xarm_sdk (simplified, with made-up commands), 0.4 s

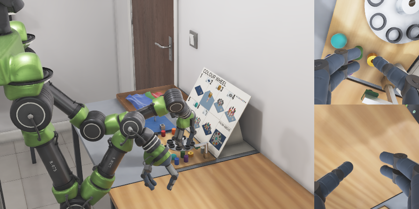R 446 -325 142, 9 1 -100, -77 64 -7, 40, tips 0 -29 145, 12 27 146, -12 28 147. L 693 26 67, -2 4 -100, 94 34 0, 18, tips 0 18 146, 12 -17 147, -12 -17 146. Base. Camera 15 -1468 972, 32 86 -40, 93 -36 -2
right.set_servo_cartesian([446.1, -324.6, 142.2, -176.2, 3.5, -129.5])
right.set_gripper_position(266)
right.move_thumb(0.0, -29.1, 145.4)
right.move_index(11.5, 27.5, 146.5)
right.move_middle(-11.5, 27.6, 146.8)
left.set_servo_cartesian([692.9, 25.7, 66.6, -179.8, -2.3, 109.7])
left.set_gripper_position(122)
left.move_thumb(0.0, 18.2, 145.8)
left.move_index(11.5, -17.0, 146.9)
left.move_middle(-11.5, -17.1, 146.5)
base.move(0.0, 0.0, 0.0)

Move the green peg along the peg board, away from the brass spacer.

right.set_servo_cartesian([446.1, -324.7, 142.2, -176.3, 3.6, -129.5])
right.move_thumb(0.0, -28.8, 145.4)
right.move_index(11.5, 26.9, 146.4)
right.move_middle(-11.5, 27.1, 146.7)
left.set_servo_cartesian([680.0, 18.1, 60.3, -180.2, -0.2, 110.7])
left.set_gripper_position(130)
left.move_thumb(0.0, 18.8, 145.8)
left.move_index(11.5, -17.6, 146.9)
left.move_middle(-11.5, -18.1, 146.5)
base.move(0.0, 0.1, 0.0)
